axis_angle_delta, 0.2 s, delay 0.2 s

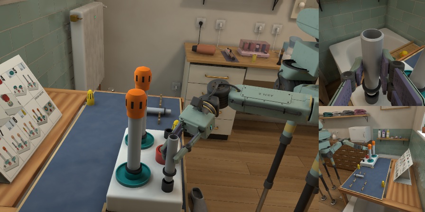R 696 427 195, 53 76 -37, 82 -57 0, 24. Base. Camera 739 969 603, 0 -89 -46, -100 -4 8

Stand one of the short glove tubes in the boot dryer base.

position: 0.0 -0.1 -1.1; gripper: 1.9
base: 0.0 0.0 0.0
